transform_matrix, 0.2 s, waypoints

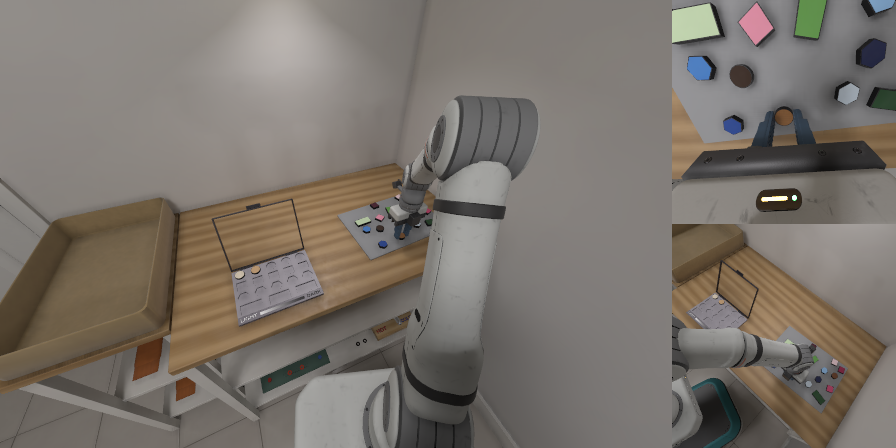R 552 -135 824, 1 1 -100, 31 -95 0, 27. Base. Camera 6 142 1408, 72 -7 -69, -9 -100 0
matrix: 0.951 0.308 0.005 0.552 0.308 -0.951 0.006 -0.135 0.007 -0.004 -1.000 0.824; gripper: 0.027
base: 0.000 0.000 0.000

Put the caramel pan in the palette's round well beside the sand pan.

matrix: 0.951 0.308 0.006 0.552 0.308 -0.951 0.005 -0.134 0.007 -0.003 -1.000 0.839; gripper: 0.023
